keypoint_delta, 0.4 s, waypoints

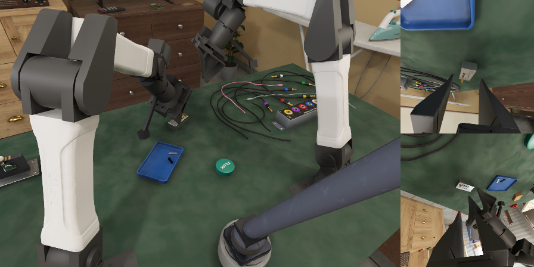R 39 349 658, -55 80 -22, 19 -13 -97, 26. L -65 462 596, 34 80 50, -84 1 55, 53. Camera 1307, 4 66 75, 100 -5 0

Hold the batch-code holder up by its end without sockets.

R500500500500500500500500500 L502528506504496504502497502
